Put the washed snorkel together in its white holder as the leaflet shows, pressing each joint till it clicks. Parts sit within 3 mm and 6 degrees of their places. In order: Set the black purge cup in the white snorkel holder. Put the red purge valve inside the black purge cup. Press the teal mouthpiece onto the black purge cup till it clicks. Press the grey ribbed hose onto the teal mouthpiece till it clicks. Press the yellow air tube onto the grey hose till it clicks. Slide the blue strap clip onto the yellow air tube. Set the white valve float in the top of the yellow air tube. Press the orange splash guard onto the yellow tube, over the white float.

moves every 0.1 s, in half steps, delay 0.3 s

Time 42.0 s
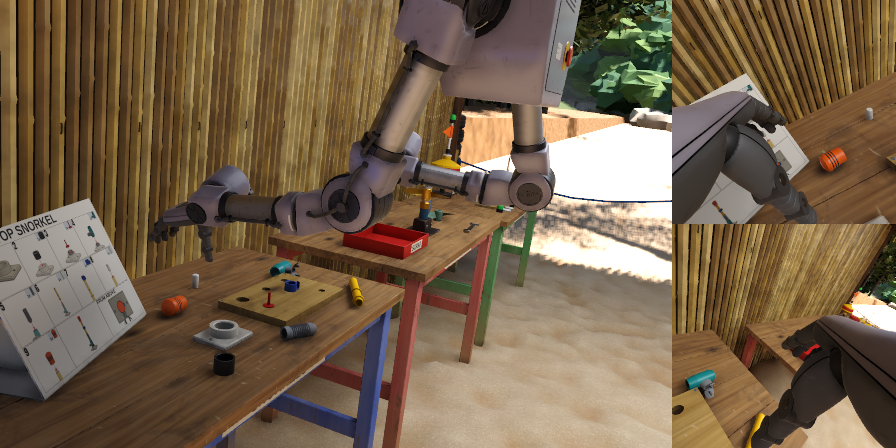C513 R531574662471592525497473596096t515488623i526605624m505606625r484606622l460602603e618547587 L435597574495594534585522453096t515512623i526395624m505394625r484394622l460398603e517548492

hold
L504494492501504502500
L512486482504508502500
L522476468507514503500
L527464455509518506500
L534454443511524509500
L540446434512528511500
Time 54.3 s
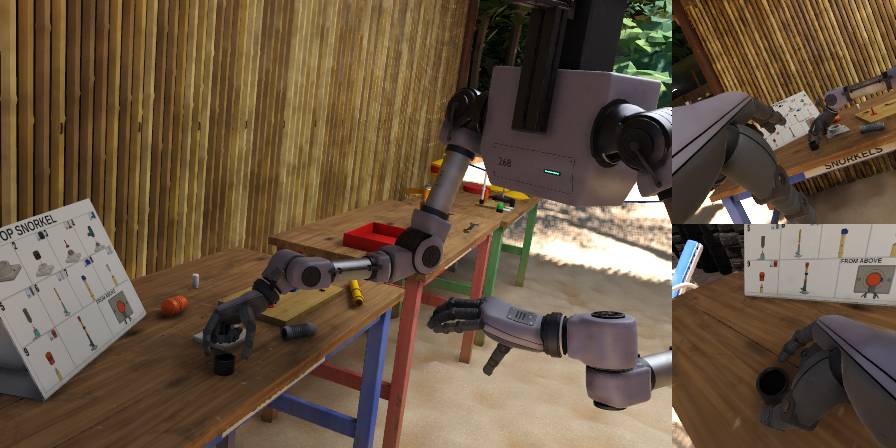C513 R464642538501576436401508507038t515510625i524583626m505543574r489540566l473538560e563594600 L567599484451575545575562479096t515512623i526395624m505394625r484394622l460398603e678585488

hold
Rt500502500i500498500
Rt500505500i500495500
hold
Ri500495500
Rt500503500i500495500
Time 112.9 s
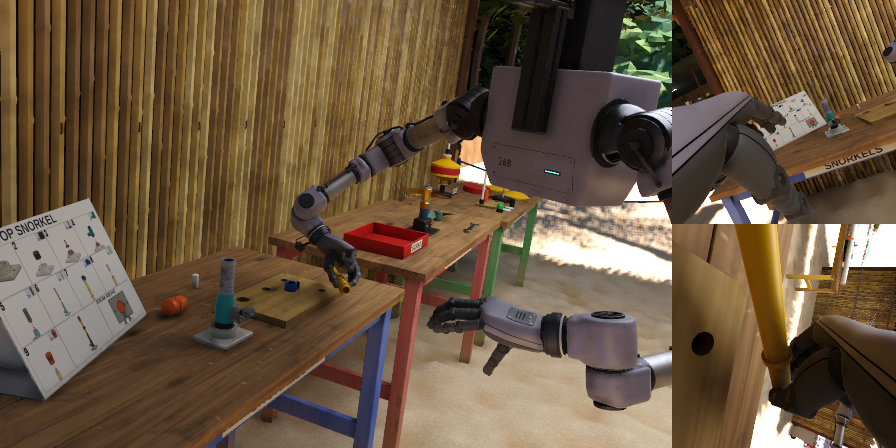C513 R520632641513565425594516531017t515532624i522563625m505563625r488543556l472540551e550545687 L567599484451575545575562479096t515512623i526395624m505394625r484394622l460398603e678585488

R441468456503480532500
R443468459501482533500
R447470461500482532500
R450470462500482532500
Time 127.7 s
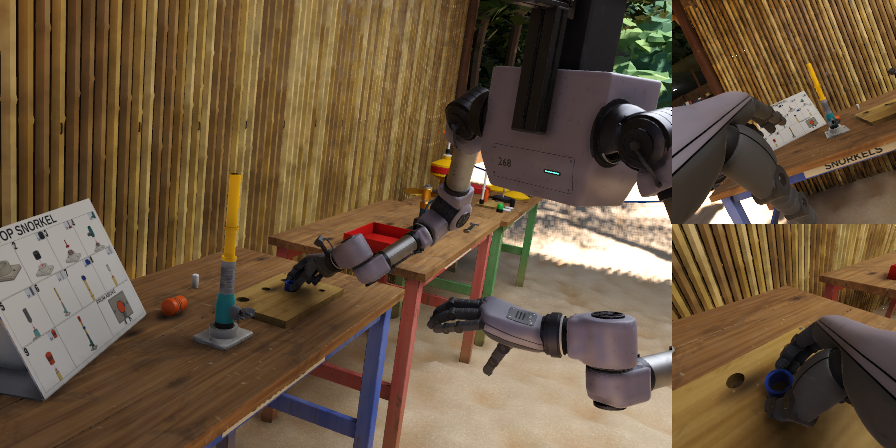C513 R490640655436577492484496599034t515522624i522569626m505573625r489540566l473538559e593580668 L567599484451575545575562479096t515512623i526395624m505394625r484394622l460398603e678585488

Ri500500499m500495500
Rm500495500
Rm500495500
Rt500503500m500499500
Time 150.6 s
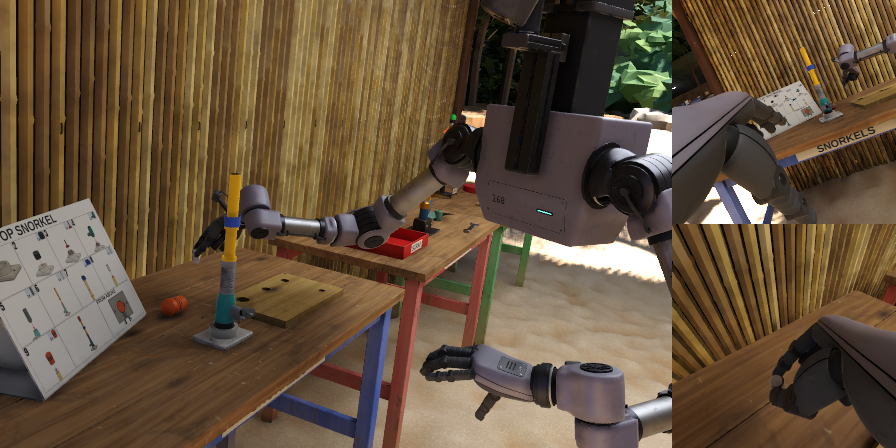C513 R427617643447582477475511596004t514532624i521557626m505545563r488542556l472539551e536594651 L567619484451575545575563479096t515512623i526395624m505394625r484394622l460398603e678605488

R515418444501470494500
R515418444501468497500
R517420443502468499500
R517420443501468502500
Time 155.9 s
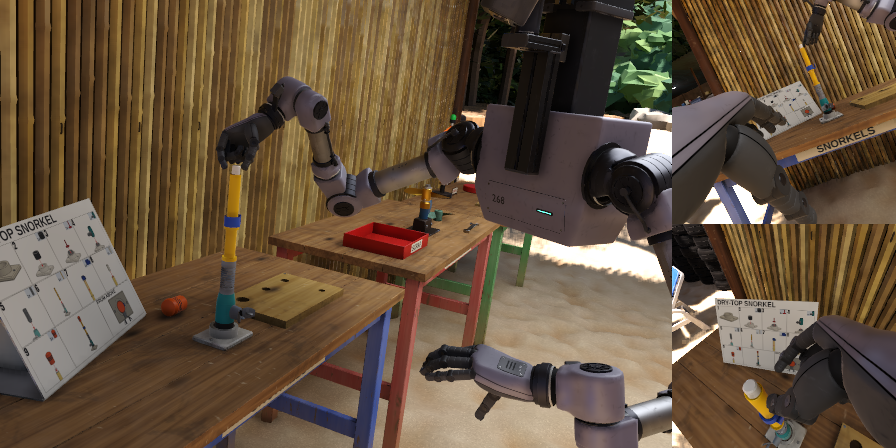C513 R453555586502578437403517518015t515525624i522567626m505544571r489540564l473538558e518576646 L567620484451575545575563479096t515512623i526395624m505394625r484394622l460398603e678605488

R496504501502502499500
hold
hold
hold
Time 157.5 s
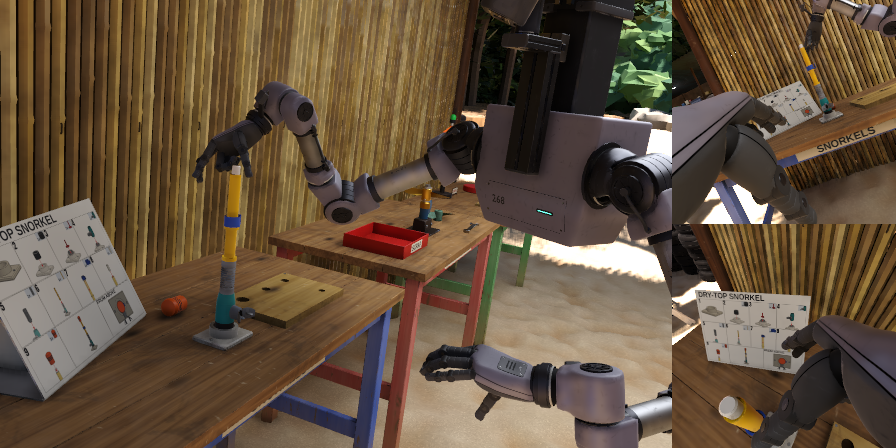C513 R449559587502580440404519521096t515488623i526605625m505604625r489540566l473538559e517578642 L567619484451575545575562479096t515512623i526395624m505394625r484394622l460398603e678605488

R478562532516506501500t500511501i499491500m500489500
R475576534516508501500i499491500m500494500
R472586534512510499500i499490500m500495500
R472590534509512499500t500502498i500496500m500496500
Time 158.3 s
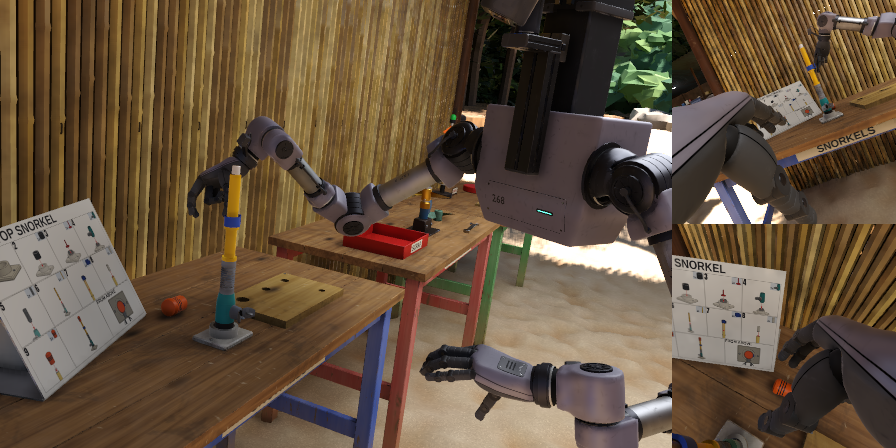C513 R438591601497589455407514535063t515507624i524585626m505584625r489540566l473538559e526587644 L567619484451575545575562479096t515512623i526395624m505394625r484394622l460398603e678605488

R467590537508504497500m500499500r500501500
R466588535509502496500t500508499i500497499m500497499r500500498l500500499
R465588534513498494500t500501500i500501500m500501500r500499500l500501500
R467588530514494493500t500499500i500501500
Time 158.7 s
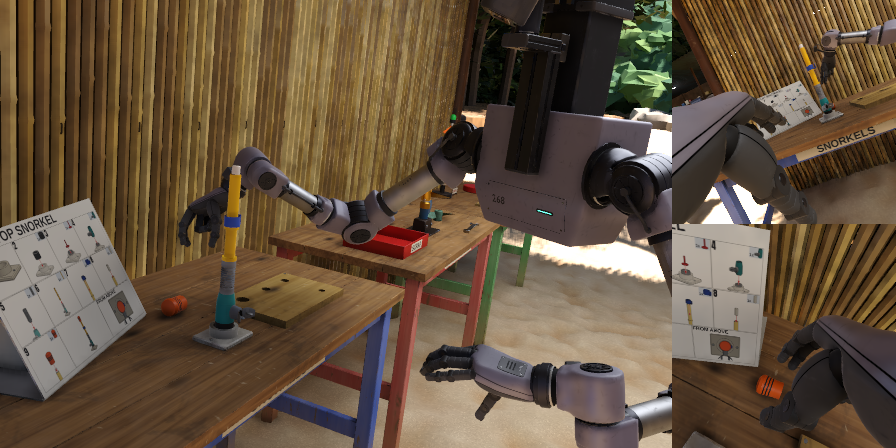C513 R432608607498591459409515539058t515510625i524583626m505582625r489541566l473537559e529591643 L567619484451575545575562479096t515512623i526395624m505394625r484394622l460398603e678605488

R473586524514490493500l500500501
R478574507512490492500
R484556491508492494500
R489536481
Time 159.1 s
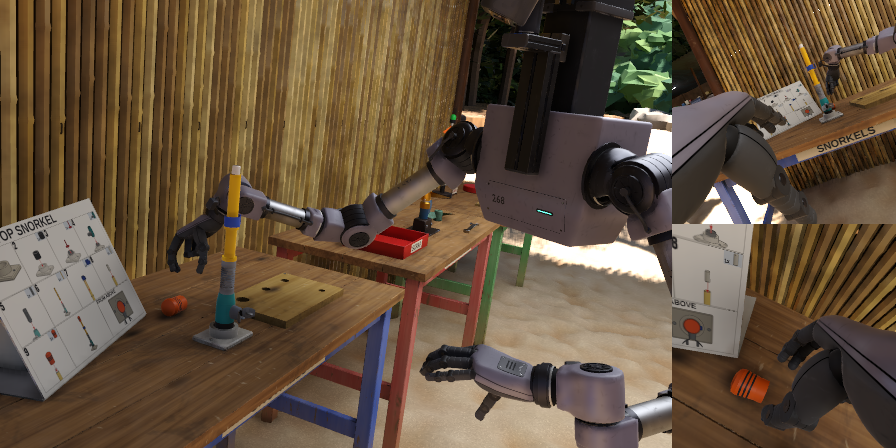C513 R425630615506595469408517535057t515511624i524583625m505583625r489540566l473538559e526592636 L567619484451575545575562479096t515512623i526395624m505394625r484394622l460398603e678605488

R494518477503498501500
R498508487
hold
hold
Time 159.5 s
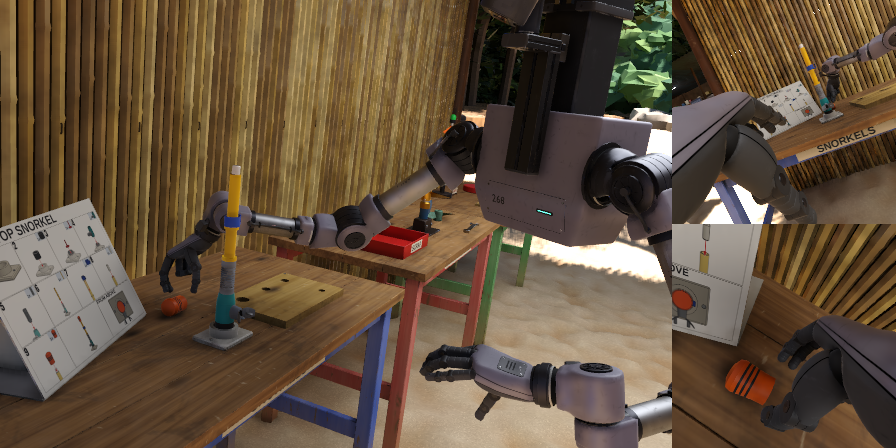C513 R423637611509596472407518533057t515511624i524583625m505583625r489540566l473538560e524591627 L567619484451575545575562479096t515512623i526395624m505394625r484394622l460398603e678605488

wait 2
R494506485498502501500
R490514468
R491518462
R492518467
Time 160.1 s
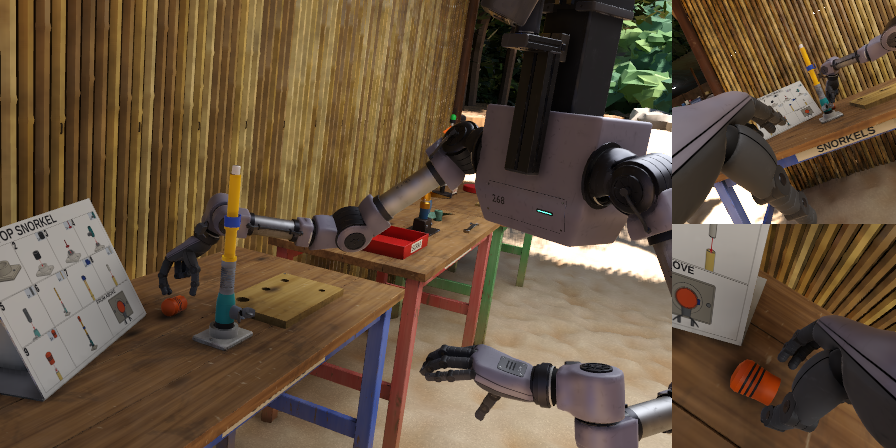C513 R423637611508596472407518533057t515511624i524583625m505583625r489540566l473538560e524591625 L567619484451575545575562479096t515512623i526395624m505394625r484394622l460398603e678605488

R494516473
R495512479
R497508485
R499506491
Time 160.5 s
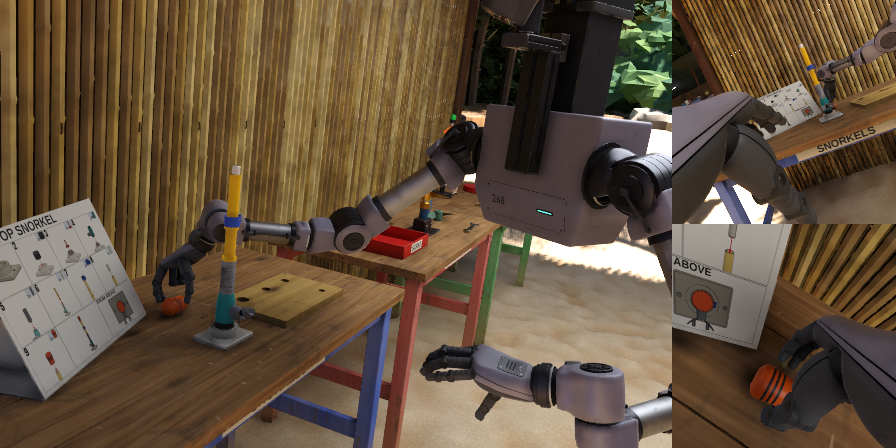C513 R421641603508596472407518533057t515511624i524583625m505583625r489540566l473538560e522590618 L567619484451575545575562479096t515512623i526395624m505394625r484394622l460398603e678605488

hold
hold
hold
Rt500504500i500497500m500496500
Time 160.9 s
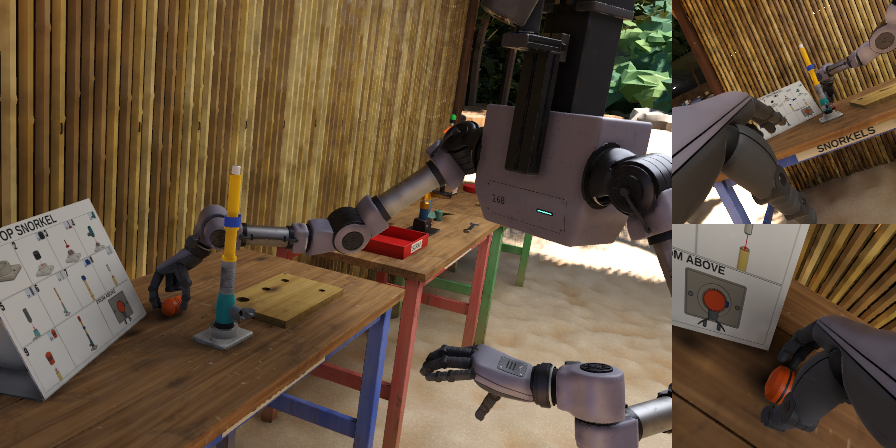C513 R421643600508596472407518533057t515511624i524583625m505583625r489540566l473538560e521590616 L567619484451575545575562479096t515512623i526395624m505394625r484394622l460398603e678605488

Rt500505500i500495500m500495500
Rt500505500m500495500
Rt500504500i500495500m500495500
Rt500504500i500495500m500495500
Rt500504500i500495500m500495500
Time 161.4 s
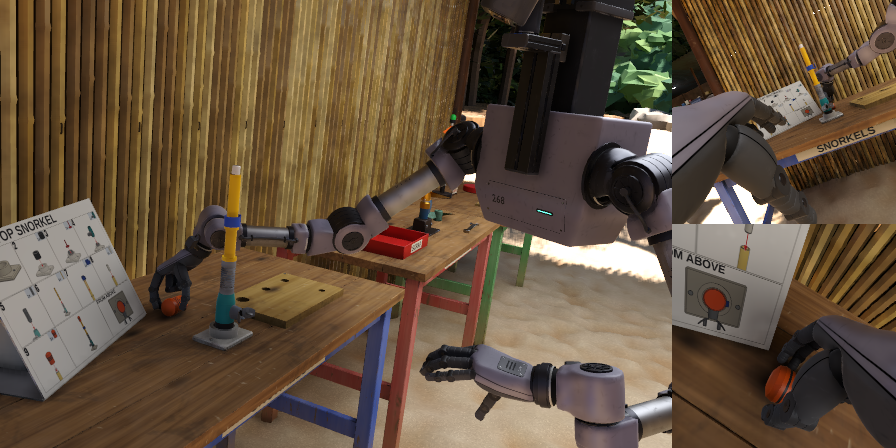C513 R421643601508596472407517533050t515514624i523579625m505579625r489540566l473538560e521590616 L567619484451575545575562479096t515512623i526395624m505394625r484394622l460398603e678605488

Rt500504500i500495500m500495500
Rt500504500i500495500m500495500
Rt500499500i499495500m500501500
Rt500505499i500498499m500498499
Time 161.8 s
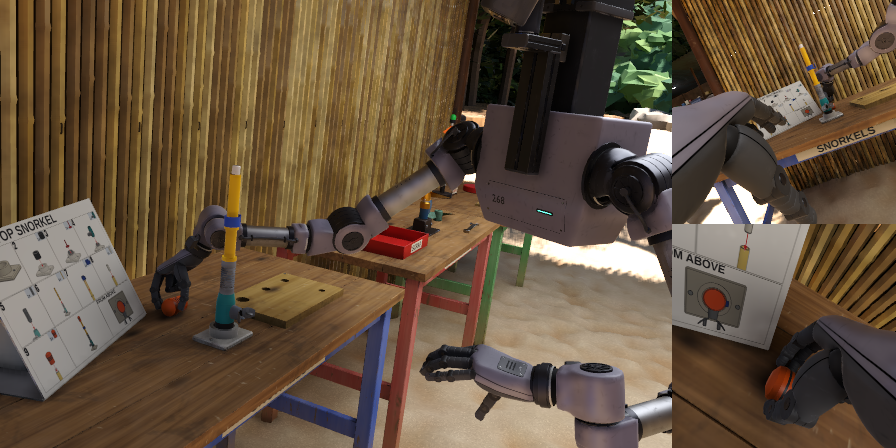C513 R421643601508596472407517533039t515519625i523573625m505573626r489540566l473538560e521590616 L567619484451575545575562479096t515512623i526395624m505394625r484394622l460398603e678605488

Rt501514498i500496499m500494498r500501498l500500498
Rt502522495i499492498m500491497r500500497
Ri499491498m500490497r500500497l500500497
Rt501521495i499489498m500489497r500500497
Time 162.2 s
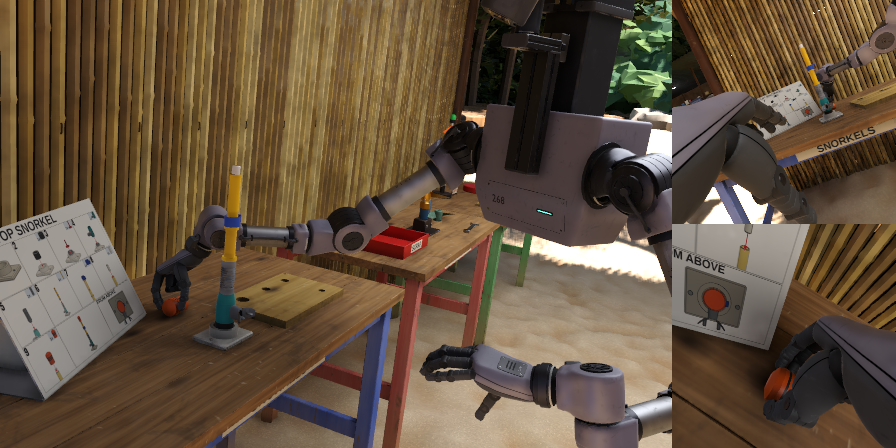C513 R421643601508596472407517533037t515519624i523571625m505572625r489540565l473538559e521590616 L567619484451575545575562479096t515512623i526395624m505394625r484394622l460398603e678605488

Rr500500497l500500498
Rr500500497l500500498
Rr500501497l500500498
R500492500
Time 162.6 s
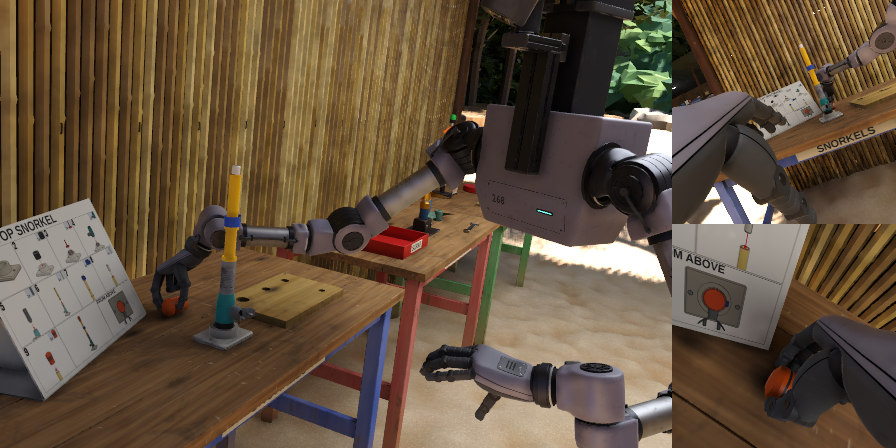C513 R421643601508596472407517533036t515521624i523571625m505571625r489540561l473538556e521590616 L567619484451575545575562479096t515512623i526395624m505394625r484394622l460398603e678605488

R500480500t502520495r500501498l500501498
R497464502497504502500
R494450509493508505500r500501498l500501498
R493436515490512507500
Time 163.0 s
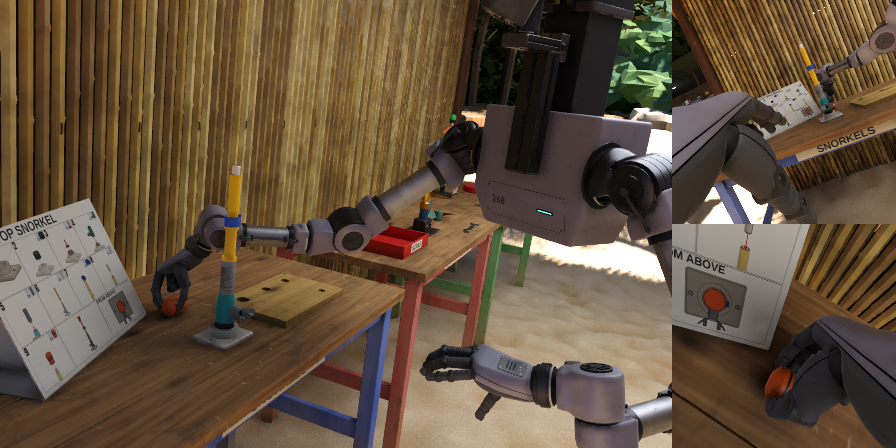C513 R421641600508596472407517533036t515521624i523571626m505571625r488541558l473538554e522590616 L567619484451575545575562479096t515512623i526395624m505394625r484394622l460398603e678605488

R492424520485518510500
R495414521480522514500r500501499l500501499
R501408516477522516500
R507404507477522516500
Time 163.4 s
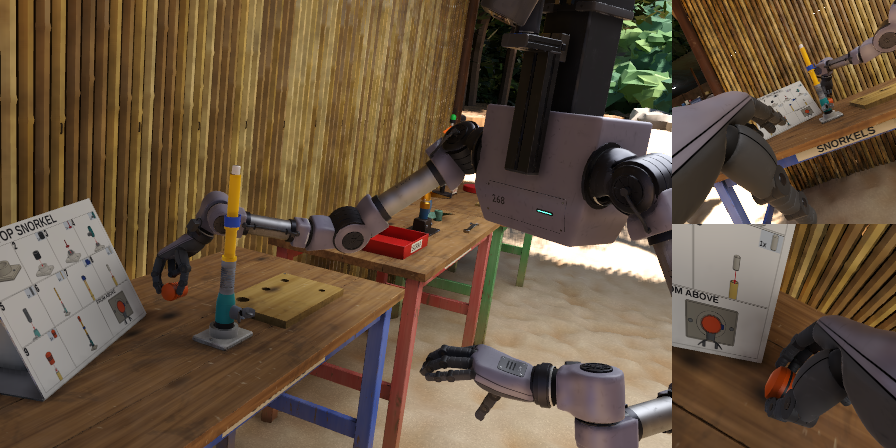C513 R419629603501594466409515540036t515520624i523571626m505571625r488542556l473539552e522590623 L567619484451575545575562479096t515512623i526395624m505394625r484394622l460398603e678605488

R512404499478520517500
R518402490477518520500
R521406485477516520500
R524406479479514522500
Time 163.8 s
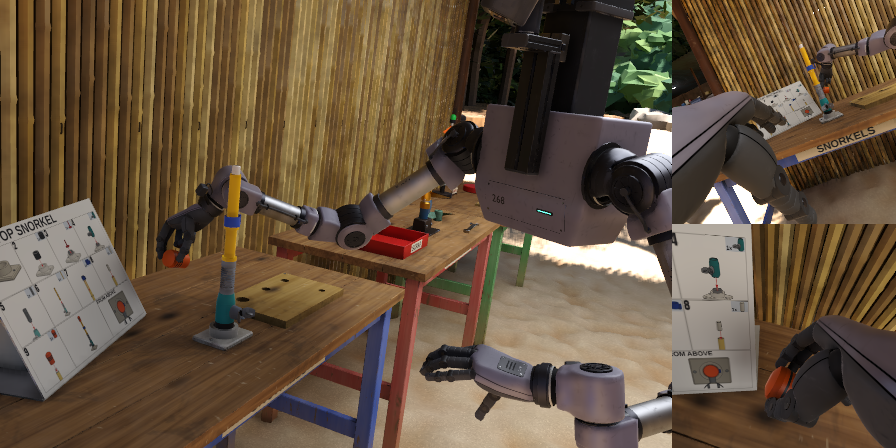C513 R419605604480585451416511554036t515520624i523571626m505571625r488543555l472540551e525591634 L567619484451575545575562479096t515512623i526395624m505394625r484394622l460398603e678605488

R525410473481512525500
R525416473482512527500
R525418473480512528500
R525424476480512528500
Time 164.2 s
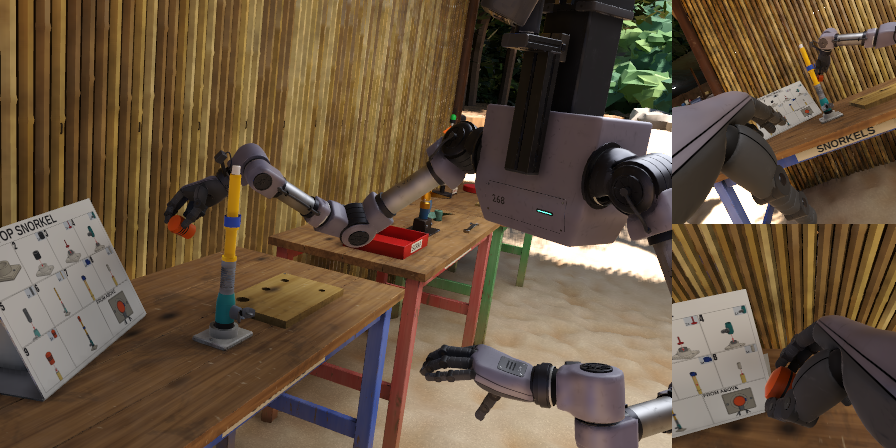C513 R424584600460571442421506562036t515520624i523571626m505571625r488543555l472540551e528592640 L567619484451575545575562479096t515512623i526395624m505394625r484394622l460398603e678605488

R526426475480510528500
R527430476482510527500
R529432478481510530500
R531434479480510531500
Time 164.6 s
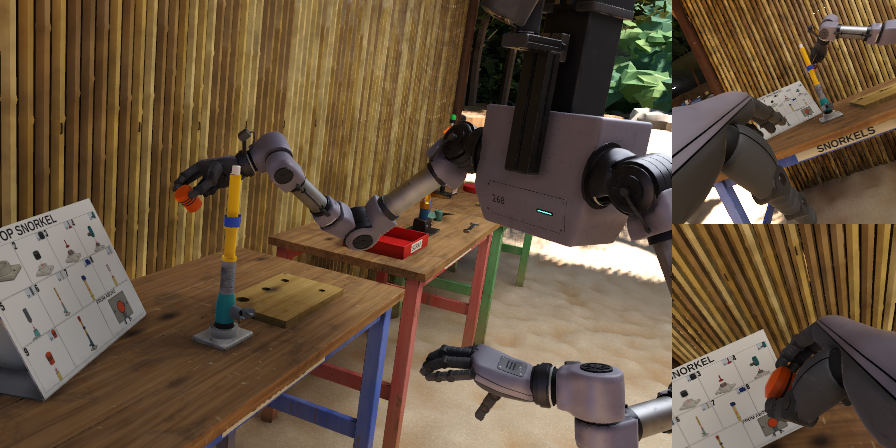C513 R428568595443554438426500568036t515520624i523571626m505571625r488543555l472540551e531595638 L567619484451575545575562479096t515512623i526395624m505394625r484394622l460398603e678605488

R535440481480510528500
R538444481480508528500
R541446479479508529500
R545454477478510527500
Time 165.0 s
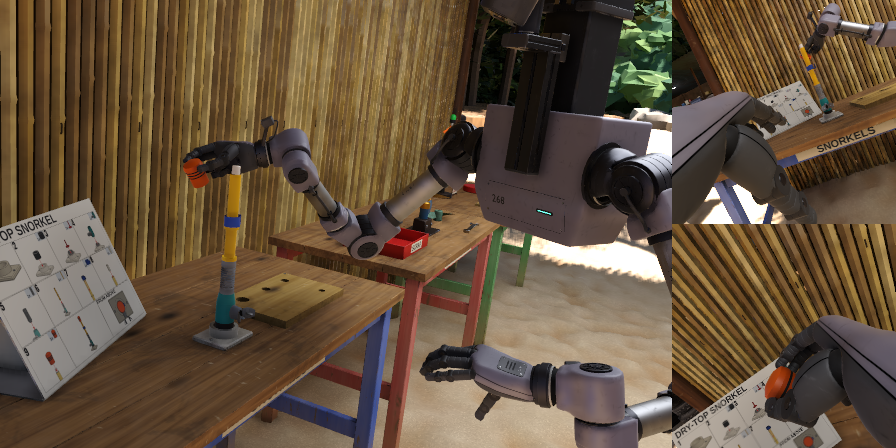C513 R435551590428529437433494574036t515520624i523571626m505571625r488543555l472540551e534599631 L567619484451575545575562479096t515512623i526395624m505394625r484394622l460398603e678605488

R548458472478510527500
R553464468478508525500
R558470465478508525500
R556480464481510522500
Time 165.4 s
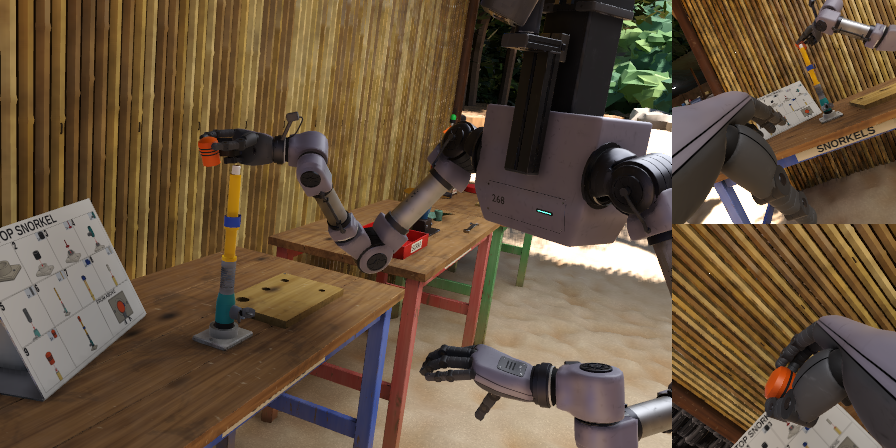C513 R445539585420503440440493580036t515520624i523571626m505571625r488543555l472540551e540606617 L567620484451575545575562479096t515512623i526395624m505394625r484394622l460398603e678605488

R548496467485508517500t503521495
R530512477492504510500
R512522492496500505500
R500520500
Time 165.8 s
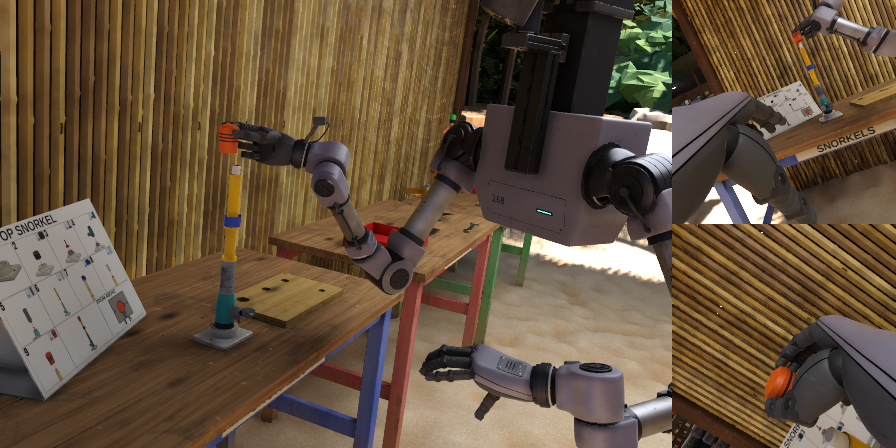C513 R456534578417484446446495584036t515520624i523571626m505571625r488543555l472540551e553610598 L567619483451575545575562478096t515512623i526395624m505394625r484394622l460398603e678605488

R498510501
hold
hold
R498508501501500502500
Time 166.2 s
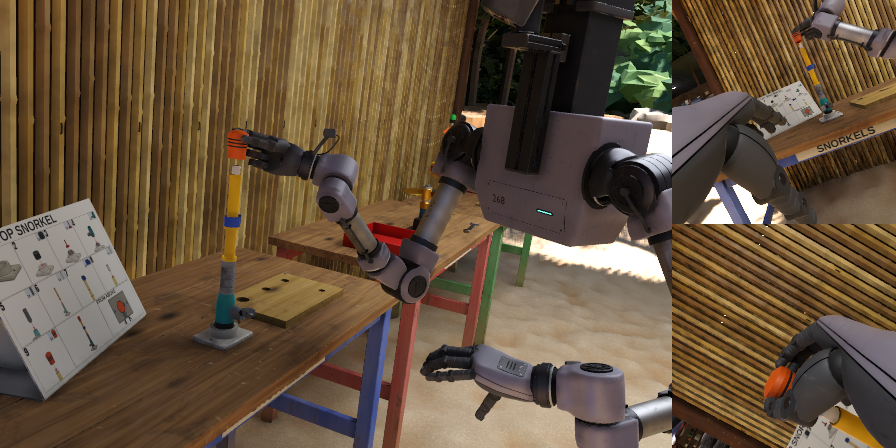C513 R458537577417480447447496585036t516520624i523571626m505571625r488543555l472540551e558612599 L567619484451575545575562479096t515512623i526395624m505394625r484394622l460398603e678605488

R497514499501502504500
R500514500
R500514500501500502500
R500514500
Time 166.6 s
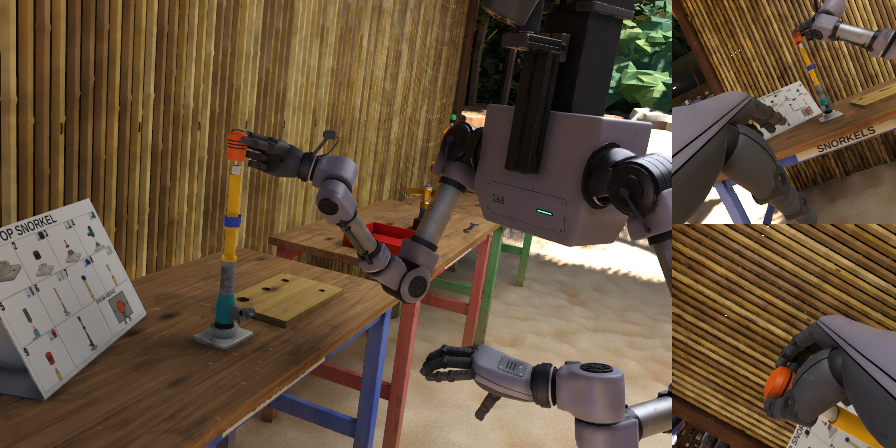C513 R458539576418479447447495585036t516520624i523571626m505571625r488543555l472540551e558613600 L567619484451575545575562479096t515512623i526395624m505394625r484394622l460398603e678605488

R500514500
R500518500
R500520500
R500518500
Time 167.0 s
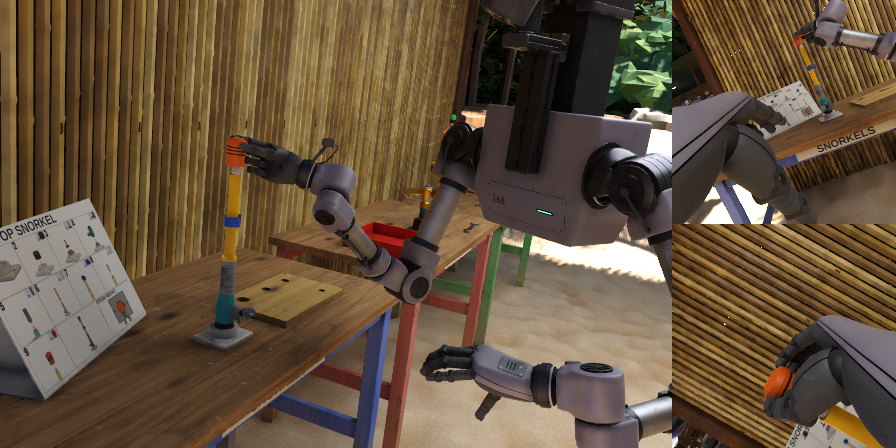C513 R458542576418478448448494585036t516520624i523571626m505571625r488543555l472540551e560614603 L567619484451575545575562479096t515512623i526395624m505394625r484394622l460398603e678605488

R500514500
R499512498
R499514498t500520495i499489497
R500516500
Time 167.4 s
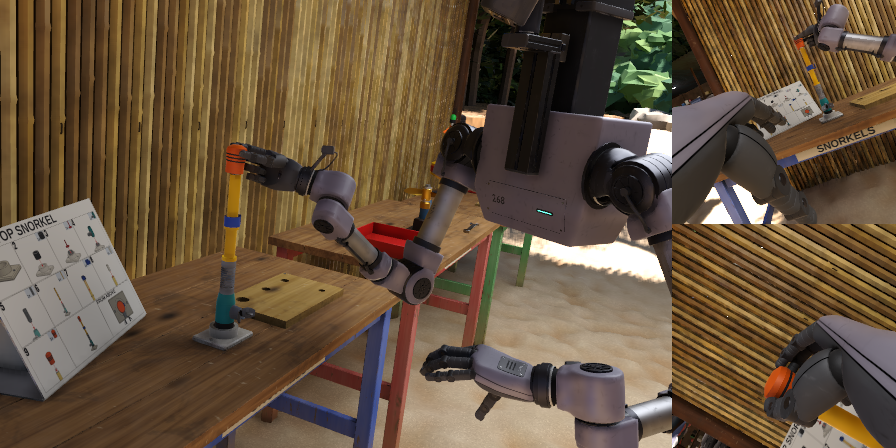C513 R458545576418478448448494585036t516520624i523571626m505571625r488543555l472540551e562614605 L567619484451575545575562479096t515512623i526395624m505394625r484394622l460398603e678605488

R501512502
R500508500
hold
hold
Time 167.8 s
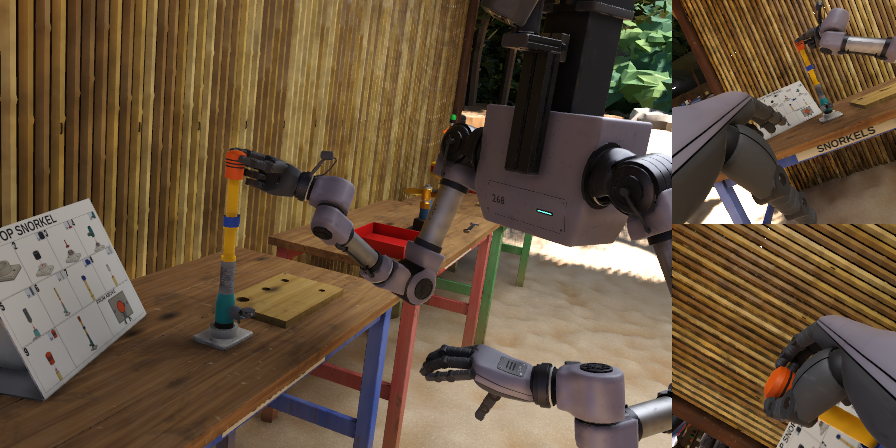C513 R458548576418478448448494585036t515520624i523570625m505571625r488543555l472540551e563615607 L567620484451575545575562479096t515512623i526395624m505394625r484394622l460398603e678605488

hold
R498502501t503536488i499483495m500483493r500500501l500500501
R498504501t506552474i498473490m500474488
R500508500t507556469i498470488m500471486
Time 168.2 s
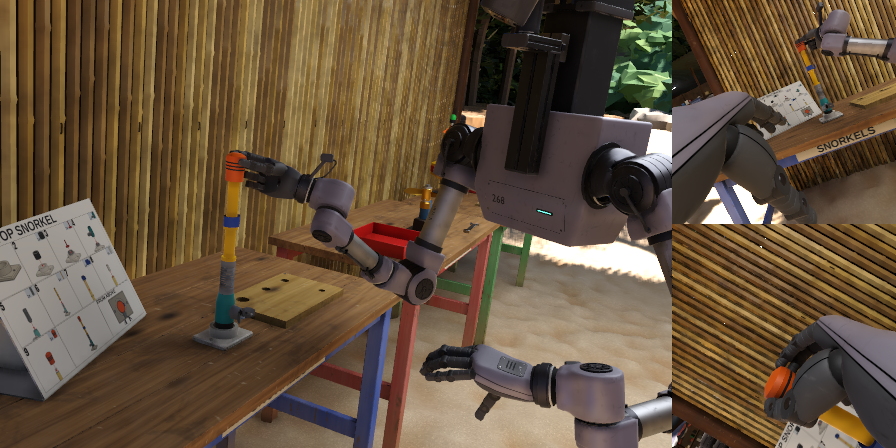C513 R458549576418478448448494585036t515520624i523570625m505571625r488543555l472540551e563615607 L567619484451575545575562479096t515512623i526395624m505394625r484394622l460398603e678605488

R500514500501500497500t507557468i497468487m500470485l500500499
R500520500
R499526498499500496500t507556468
R499532498501500494500
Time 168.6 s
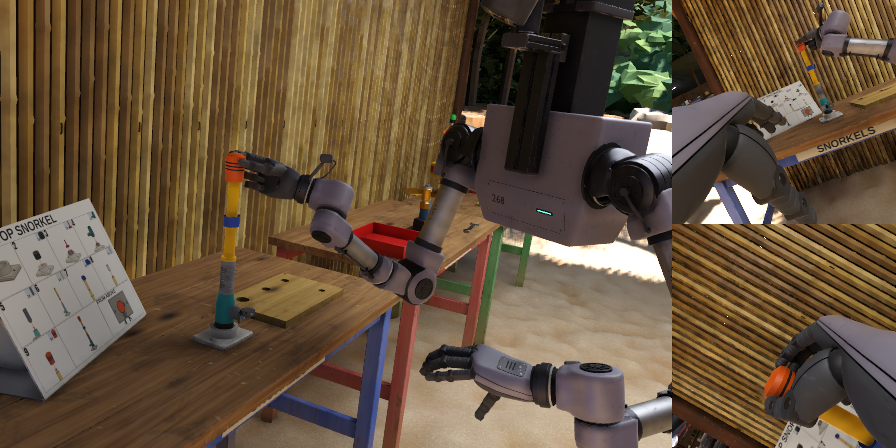C513 R458549576418478448448494585034t516522624i523571625m505570625r488543556l472540552e564615607 L567619484451575545575563479096t515512623i526395624m505394625r484394622l460398603e678605488

R502536499500500493500
R502536499
hold
hold
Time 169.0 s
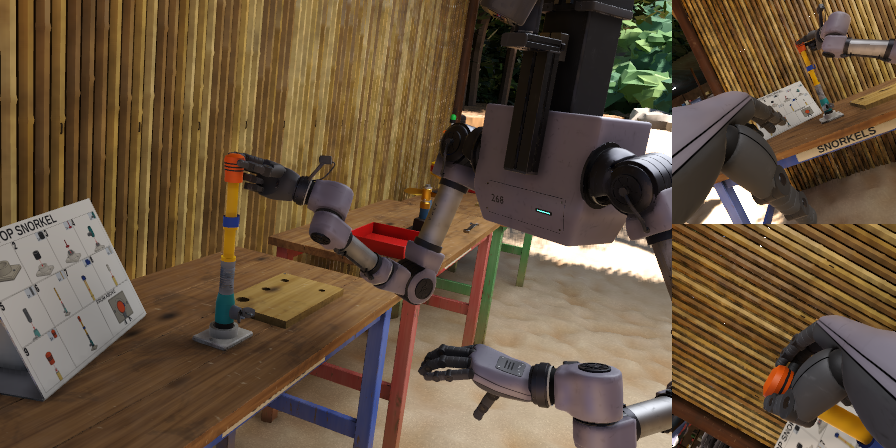C513 R457550576418478447447494585034t518522624i523571625m505570625r488543556l472540551e564615608 L566619484451574545575563479096t515512623i526395624m505394625r484394622l460398603e678605488

hold
R504524499500500493500t504551473i498471489m500473488r500500499l500501500
R506512501499500496500t502545479i498474491m500477490
R506504501499500498500t501538485i498478493m500481492
R504496502t500532489i499482495m500484494
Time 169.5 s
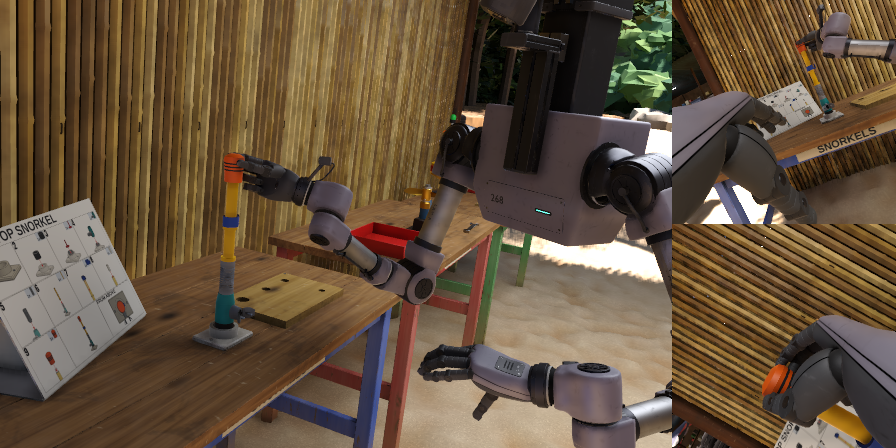C513 R457550576418478447447494585034t518522624i523571626m505570625r488543556l472540551e564615608 L566620484451574545575563479096t515512623i526395624m505394625r484394622l460398603e678605488

R501492502t500529491i499484496m500485495
R500490500t501527492i499485496m500486495
Rt502526493i499486497m500487496
R500496500t502525493i499487497m500488496
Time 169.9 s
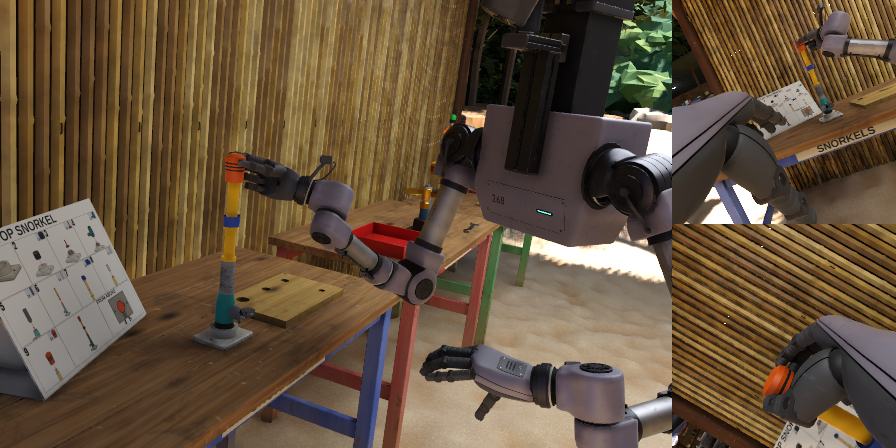C513 R458549576418479447447494585035t516521624i523571626m505570625r488543555l472541551e563615607 L567619484451575545575562479096t515512623i526395624m505394625r484394622l460398603e678605488

Rt502524493i499488497
Rt503524494
Rt503523494i499489497m500489496
R500506500m500489497
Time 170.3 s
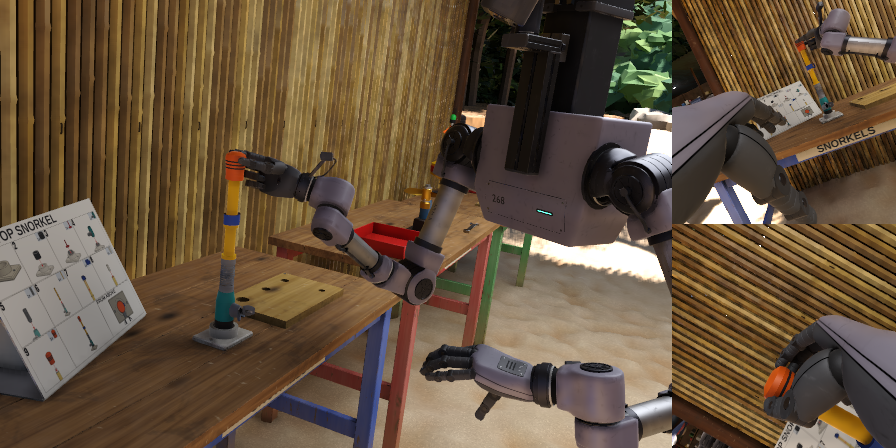C513 R458548576418479448447495585035t516520624i523571626m505570625r488543555l472541551e563615607 L567619484451575545575562479096t515512623i526395624m505394625r484394622l460398603e678605488

R500510500
R500508500t502523495
hold
hold
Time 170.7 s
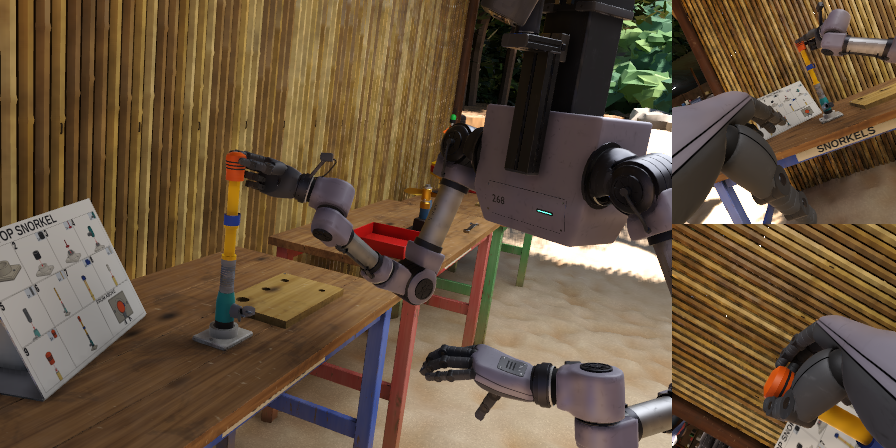C513 R458549576418478448447494585035t517520624i523571625m505570625r488543555l472541551e564615607 L567619484451575545575562479096t515512623i526395624m505394625r484394622l460398603e678605488

Rt503522495
Rt502517496i499492498m500492497
Rt500506499i500497499m500497499
R500500500t499500500i500501500m500501500
Rt500499500
Ri500501500m500501500
Rt500499500i500501500m500501500
R503498501t500498500i500503500m500503500
R511492505t499494500i501506500m500507500r500499503l500499502
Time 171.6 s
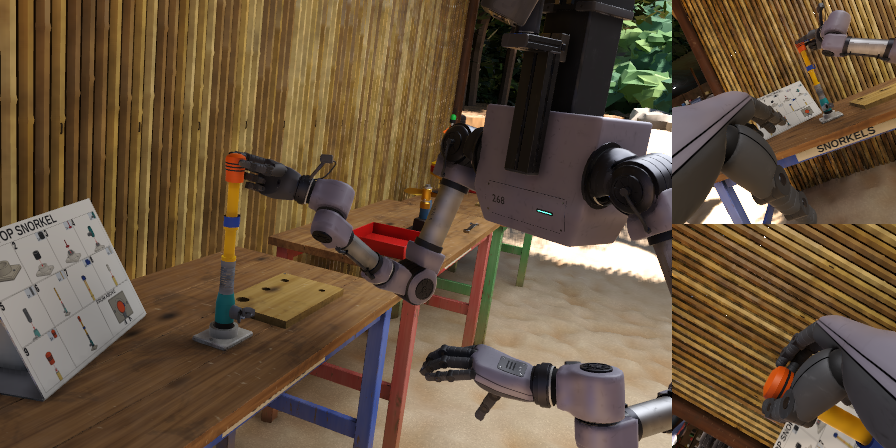C513 R458550576418478448447495585040t517518625i523573625m505572625r488543555l472541551e564615607 L567619484451575545575562479096t515512623i526395624m505394625r484394622l460398603e678605488

R520484511t499493500i501508500m500509500r500497506l501498505
R527472518497502502500t499495500r500498508l501497505
R533460523492504506500t499498500l500498505
R535442530483508511500r500500504l500499504
R534428532477512516500
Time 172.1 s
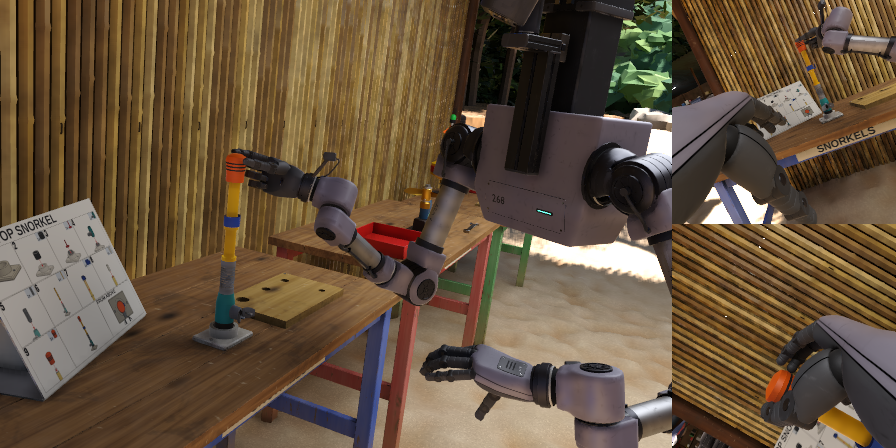C513 R462546579418477448448495585055t516511625i524581625m505581625r489540561l473538555e565615607 L567619484451575545575562479096t515512623i526395624m505394625r484394622l460398603e678605488

R533420533474514518500r500500502
R533420533474516518500
R526432528477514516500
R521446524482510512500t500501500
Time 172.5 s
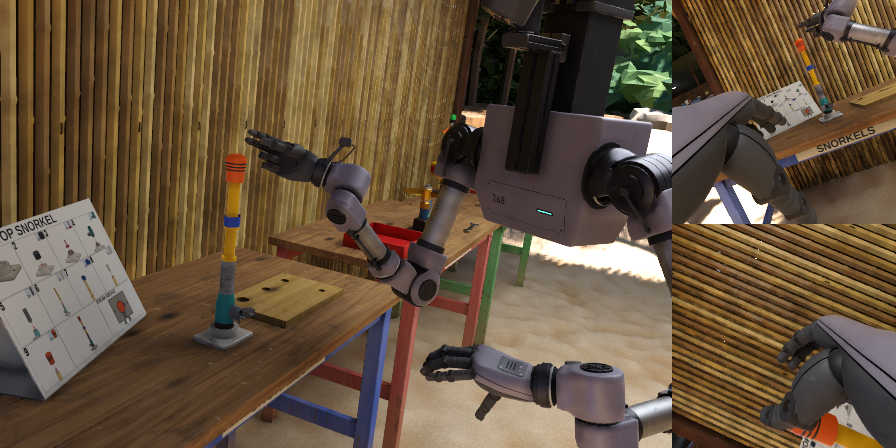C513 R470530586417461460455504589056t515511625i524582625m505582625r489540565l473537559e563614601 L567619484451575545575562479096t515512623i526395624m505394625r484394622l460398603e678605488

R514462517487506509500
R510474510493504507500
R503488505
R501498502498502501500
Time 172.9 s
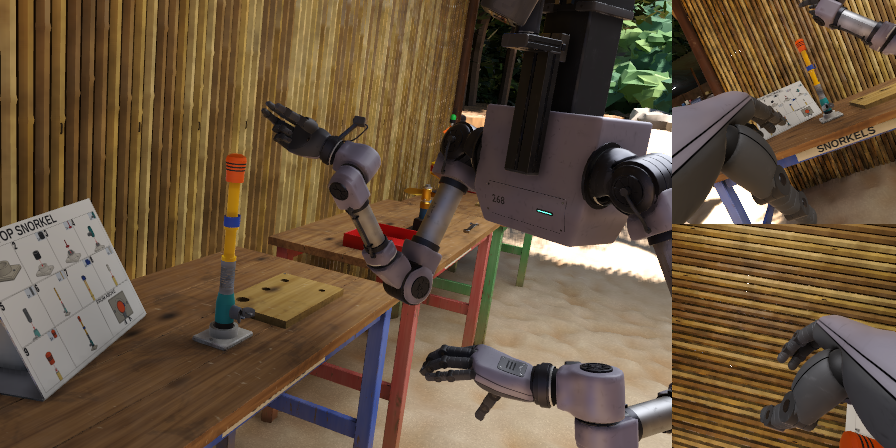C513 R474518592418450472461512591056t515511625i524582625m505582625r489540566l473537559e557611594 L567619484451575545575563479096t515512623i526395624m505394625r484394622l460398603e678605488

hold
hold
hold
hold
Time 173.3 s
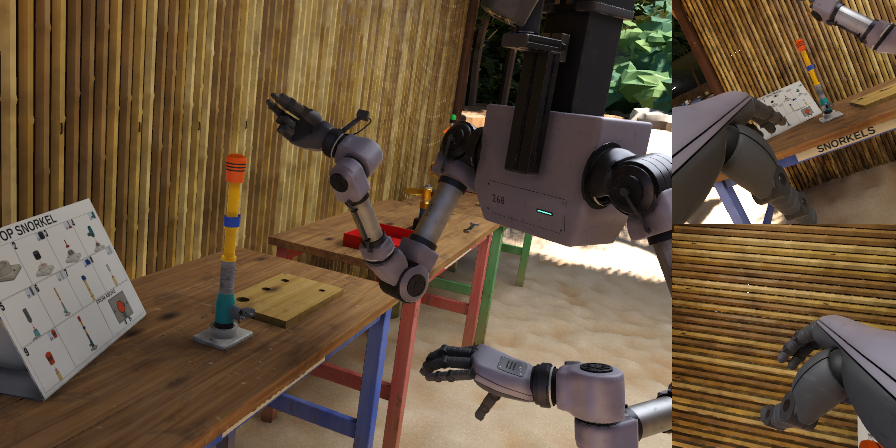C513 R475516593419447475462513592056t516511625i524582625m505582625r489540566l473537559e556610594 L567619484451575545575562479096t515512623i526395624m505394625r484394622l460398603e678605488

hold
hold
hold
hold
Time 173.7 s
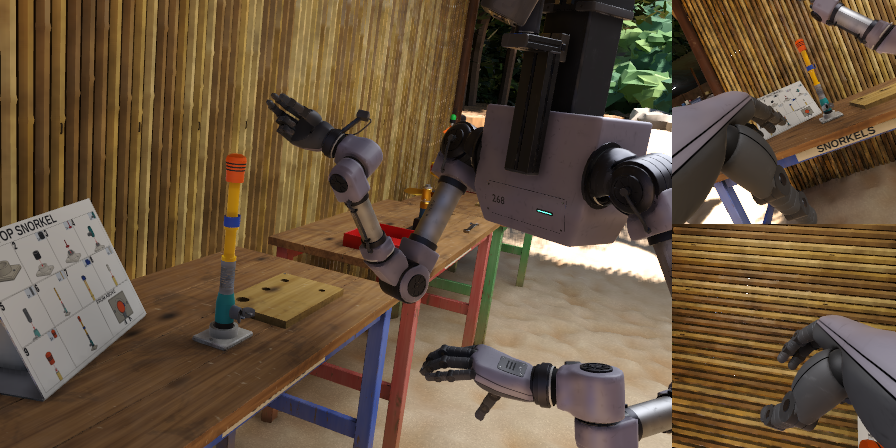C513 R475516593419447475462513592056t516511625i524582625m505582625r489540566l473537559e556610594 L567619484451575545575562479096t515512623i526395624m505394625r484394622l460398603e678605488

hold
hold
hold
hold
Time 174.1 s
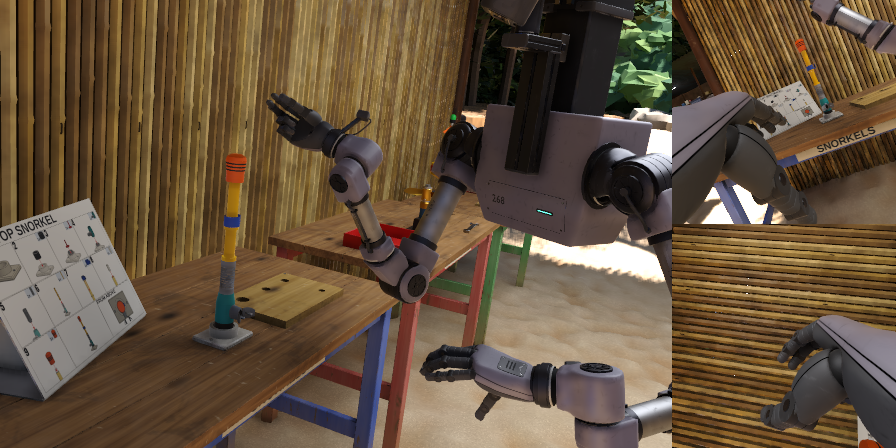C513 R475516593419447475462513592056t516511625i524582625m505582625r489540566l473537559e556610594 L567619484451575545575562479096t515512623i526395624m505394625r484394622l460398603e678605488

done
